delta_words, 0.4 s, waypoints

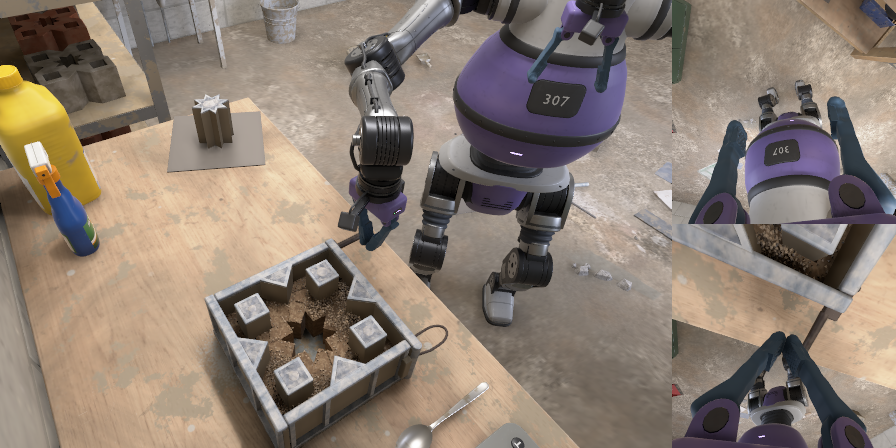R 82 592 519, 0 100 0, -65 0 76, 0. L 419 398 734, 0 100 0, -98 0 20, 100. Camera 1570, 3 73 68, 100 -4 0

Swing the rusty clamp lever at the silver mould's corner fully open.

R left 3 down 24 away 11 tipaway 0 L right 0
